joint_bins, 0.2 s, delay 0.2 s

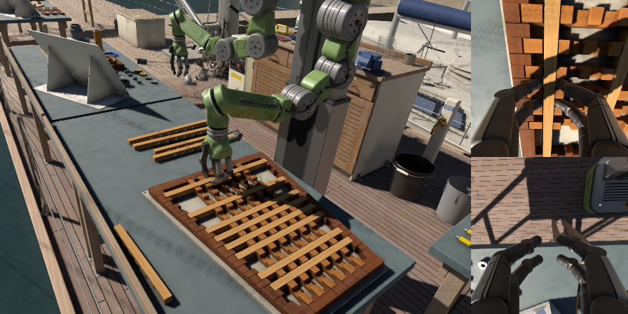R joints 72 -11 72 50 124 143 -38, 215 -607 85, 0 0 -100, 0 100 0, 23, tips 18 -19 146, 18 19 146, -18 19 146, -18 -19 146. L joints -2 -8 57 58 128 137 41, 508 185 31, -1 0 -100, -2 100 0, 17, tips 18 17 146, 18 -16 146, -18 -16 145, -18 16 146. Torso joints 743. Base. Camera 992 885 633, -53 -67 -52, -81 58 7

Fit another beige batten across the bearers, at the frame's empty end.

128 128 128 128 128 128 128 46 128 128 128 128 128 128 128 128 128 128 128 128 124 123 143 127 116 144 120 39 128 128 128 128 128 128 128 127 128 128 128 128 128 128 128 128
